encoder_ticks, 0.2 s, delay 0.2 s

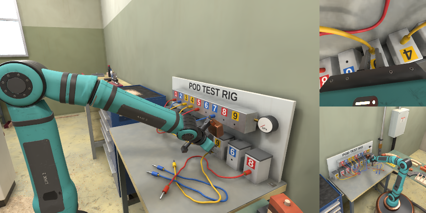R joints 28 -8 126 34 17 -31, 637 -262 48, 72 -19 -67, 37 92 14, 15. Camera -60 -607 479, 68 68 -28, 70 -71 -2
2364,1960,3479,2439,2244,1694,15

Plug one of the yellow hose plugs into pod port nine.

2362,1967,3478,2469,2229,1665,0
